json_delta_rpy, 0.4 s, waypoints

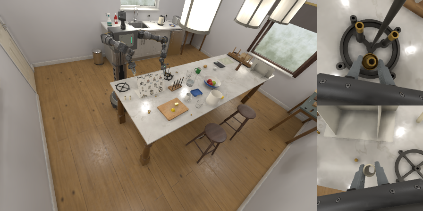R 440 -57 181, 51 13 -85, 25 -97 0, 25. L 510 493 54, 49 17 -86, 34 -94 0, 38. Base. Camera 1758 -919 1303, -44 51 -74, 62 77 16

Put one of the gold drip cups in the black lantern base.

{"right": {"position": {"x": 0.0, "y": -0.1, "z": 0.0}, "grip": 0.00}, "left": {"position": {"x": -0.3, "y": -0.4, "z": -29.2}, "rotation": {"roll": 0.1, "pitch": -0.3, "yaw": 0.0}, "grip": 0.01}, "base": {"forward": 0.1, "left": 0.0, "turn_left": 0.0}}
